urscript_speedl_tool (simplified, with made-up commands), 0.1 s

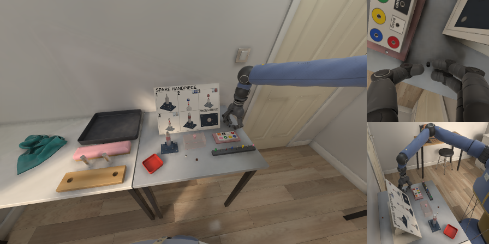R 331 586 630, 0 100 -1, -47 1 88, 14, tips 0 -19 159, 15 17 159, -15 17 159. Base. Camera 597, 0 66 75, 100 0 0

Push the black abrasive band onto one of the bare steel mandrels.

speedl(in_tool([0.000, 0.001, 0.021, 0.00, 0.00, 0.00]), a=5)
rq_move(230)
set_thumb([0.000, 0.000, 0.000])
set_index([0.000, 0.000, 0.000])
set_middle([0.000, 0.000, 0.000])
set_base([0.000, 0.000, 0.00])
